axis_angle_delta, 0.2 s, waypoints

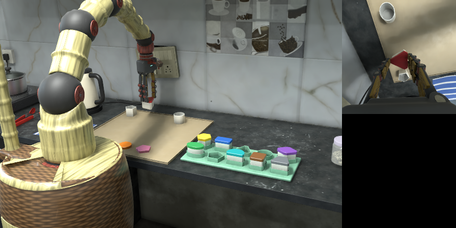R 748 208 121, 0 0 -100, -99 12 0, 55. Camera -730 -866 709, 79 51 -35, 53 -85 -5

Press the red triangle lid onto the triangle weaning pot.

position: -1.5 -5.5 1.3; rotation: -0.23 0.41 0.88 1.2; gripper: 4.5
